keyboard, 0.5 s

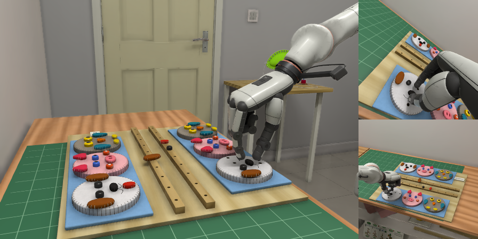R 164 258 665, -9 100 -2, -96 -9 -26, 9, tips 22 45 178, 23 86 178, 9 63 91, -14 60 81, -31 59 74. Base. Camera 321, 0 26 96, 100 -1 0

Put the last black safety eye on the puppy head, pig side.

> a85 r15 w53 q1 x1 thumb -1 1 -1 index -1 1 0 middle -1 1 9 ring 0 -2 8 little 0 -3 9
